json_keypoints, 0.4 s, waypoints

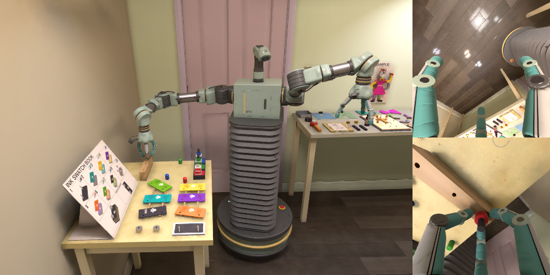R 422 -577 72, 0 0 -100, -89 -46 0, 36, tips 0 -26 147, 22 13 147, -22 12 147. L 361 476 336, 0 0 -100, 0 -100 0, 142, tips 0 82 147, 71 -41 147, -71 -41 147. Base. Camera 1708 129 777, -89 -25 -39, -25 97 -4
{"right": {"points": [422.4, -576.6, 192.0, 446.9, -563.8, 71.9, 397.5, -589.4, 72.0], "thumb": [0.0, -26.0, 146.6], "index": [22.5, 13.1, 146.9], "middle": [-22.2, 12.5, 146.8]}, "left": {"points": [361.3, 475.9, 456.0, 361.0, 394.8, 336.0, 361.1, 556.9, 336.0], "thumb": [0.0, 82.0, 146.6], "index": [71.1, -41.1, 146.5], "middle": [-71.1, -41.0, 146.5]}, "base": [0.0, 0.0, 0.000]}

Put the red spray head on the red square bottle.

{"right": {"points": [421.3, -576.7, 191.1, 442.2, -565.8, 71.0, 400.0, -587.7, 71.1], "thumb": [0.0, -21.7, 146.6], "index": [18.0, 10.1, 146.9], "middle": [-17.8, 10.5, 146.8]}, "left": {"points": [361.2, 476.0, 456.0, 360.9, 394.9, 336.0, 360.9, 557.0, 336.0]}}
